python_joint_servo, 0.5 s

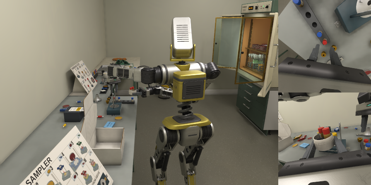R joints 35 -1 -57 78 -72 39 -76, 380 241 138, -8 100 0, 100 8 0, 57. L joints 88 39 -96 51 93 -84 36, 578 352 101, 0 0 -100, -40 92 0, 34. Torso joints 396. Base. Camera -1305 648 687, 92 -25 -30, -27 -96 -1
right.servo_j([0.614, -0.020, -0.992, 1.360, -1.257, 0.687, -1.335])
right.gripper.move(0.057)
left.servo_j([1.541, 0.680, -1.675, 0.897, 1.628, -1.461, 0.626])
left.gripper.move(0.034)
torso.move(0.396)
base.move(0.000, 0.000, 0.000)

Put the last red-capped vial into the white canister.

right.servo_j([0.614, -0.020, -0.992, 1.361, -1.258, 0.686, -1.335])
right.gripper.move(0.047)
left.servo_j([1.465, 0.659, -1.667, 0.858, 1.610, -1.394, 0.610])
